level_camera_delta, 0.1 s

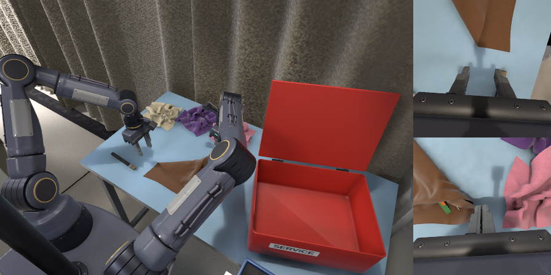R 46 775 726, -16 98 10, 53 0 85, 1. L -248 783 699, 11 99 -7, -54 0 -84, 44. Base. Camera 868, 0 72 70, 100 0 0

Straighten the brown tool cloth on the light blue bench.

R506502499501500501499 L545493489498500497500 B500500500
